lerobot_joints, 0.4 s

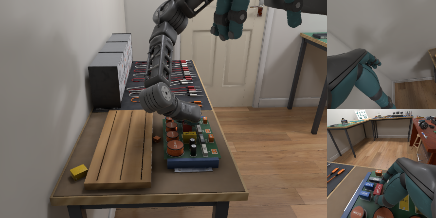R joints 46 30 -89 82 87 -102 -87, 281 -203 54, -24 -55 -80, -91 41 -1, 16, tips 15 25 124, 15 68 125, 6 45 63, -10 43 55. L joints 49 60 -30 135 59 -100 53, 449 242 459, 0 0 -100, -100 0 0, 96, tips 15 12 123, 21 -106 124, 4 -106 125, -12 -107 122. Torso joints 482. Base. Camera 702 497 514, -38 -81 -45, -90 43 -1
{"right_j1.pos": 45.9, "right_j2.pos": 30.2, "right_j3.pos": -89.4, "right_j4.pos": 81.9, "right_j5.pos": 87.0, "right_j6.pos": -102.3, "right_j7.pos": -86.9, "right_grip.pos": 17, "right_thumb_x.pos": 15.4, "right_thumb_y.pos": 25.4, "right_thumb_z.pos": 124.2, "right_index_x.pos": 15.5, "right_index_y.pos": 68.3, "right_index_z.pos": 125.2, "right_middle_x.pos": 6.1, "right_middle_y.pos": 45.0, "right_middle_z.pos": 63.0, "right_ring_x.pos": -10.0, "right_ring_y.pos": 43.0, "right_ring_z.pos": 55.3, "left_j1.pos": 48.9, "left_j2.pos": 59.9, "left_j3.pos": -29.5, "left_j4.pos": 135.3, "left_j5.pos": 58.5, "left_j6.pos": -100.4, "left_j7.pos": 53.3, "left_grip.pos": 100, "left_thumb_x.pos": 15.1, "left_thumb_y.pos": 12.0, "left_thumb_z.pos": 123.1, "left_index_x.pos": 21.1, "left_index_y.pos": -105.7, "left_index_z.pos": 124.2, "left_middle_x.pos": 4.0, "left_middle_y.pos": -106.2, "left_middle_z.pos": 125.3, "left_ring_x.pos": -12.5, "left_ring_y.pos": -106.9, "left_ring_z.pos": 121.5, "t1.pos": 482.1, "forward.pos": 0.0, "left.pos": 0.0, "turn_left.pos": 0.0}

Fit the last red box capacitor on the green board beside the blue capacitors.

{"right_j1.pos": 45.8, "right_j2.pos": 30.2, "right_j3.pos": -89.5, "right_j4.pos": 81.8, "right_j5.pos": 87.0, "right_j6.pos": -102.2, "right_j7.pos": -86.9, "right_grip.pos": 27, "right_thumb_x.pos": 15.5, "right_thumb_y.pos": 18.6, "right_thumb_z.pos": 124.2, "right_index_x.pos": 15.6, "right_index_y.pos": 75.3, "right_index_z.pos": 125.3, "right_middle_x.pos": 6.1, "right_middle_y.pos": 45.0, "right_middle_z.pos": 69.0, "right_ring_x.pos": -10.0, "right_ring_y.pos": 42.0, "right_ring_z.pos": 60.3, "left_j1.pos": 48.9, "left_j2.pos": 60.0, "left_j3.pos": -29.5, "left_j4.pos": 135.3, "left_j5.pos": 58.5, "left_j6.pos": -100.4, "left_j7.pos": 53.3, "left_grip.pos": 100, "left_thumb_x.pos": 15.1, "left_thumb_y.pos": 12.0, "left_thumb_z.pos": 123.1, "left_index_x.pos": 21.1, "left_index_y.pos": -105.7, "left_index_z.pos": 124.2, "left_middle_x.pos": 4.0, "left_middle_y.pos": -106.2, "left_middle_z.pos": 125.3, "left_ring_x.pos": -12.5, "left_ring_y.pos": -106.9, "left_ring_z.pos": 121.5, "t1.pos": 482.0, "forward.pos": 0.1, "left.pos": 0.1, "turn_left.pos": 0.0}
